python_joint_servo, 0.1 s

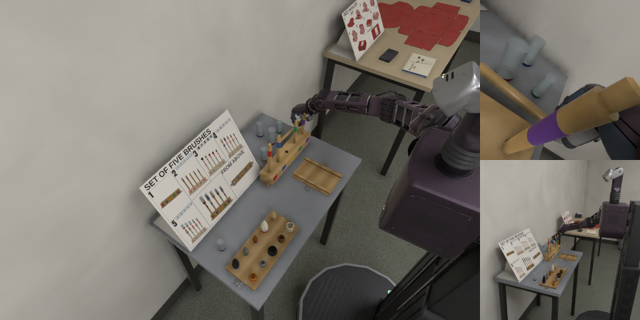R joints 34 51 -41 60 53 -38 14, 549 -429 52, 0 0 -100, 98 -19 0, 8, tips 13 29 104, 19 50 105, 5 50 105, -8 34 51, -17 34 46. Torso joints 727. Base. Camera 158 522 1058, 38 -50 -77, -84 -54 -7
arm.servo_j([0.589, 0.887, -0.724, 1.047, 0.925, -0.665, 0.252])
arm.gripper.move(0.008)
arm.move_thumb(0.013, 0.029, 0.104)
arm.move_index(0.019, 0.050, 0.105)
arm.move_middle(0.005, 0.050, 0.105)
arm.move_ring(-0.008, 0.034, 0.051)
arm.move_little(-0.017, 0.034, 0.046)
torso.move(0.727)
base.move(0.000, 0.000, 0.000)

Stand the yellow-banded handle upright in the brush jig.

arm.servo_j([0.617, 0.976, -0.722, 1.200, 0.928, -0.774, 0.329])
arm.gripper.move(0.000)
arm.move_thumb(0.015, 0.044, 0.099)
arm.move_index(0.018, 0.042, 0.103)
arm.move_middle(0.005, 0.044, 0.102)
arm.move_ring(-0.008, 0.034, 0.050)
arm.move_little(-0.017, 0.033, 0.044)
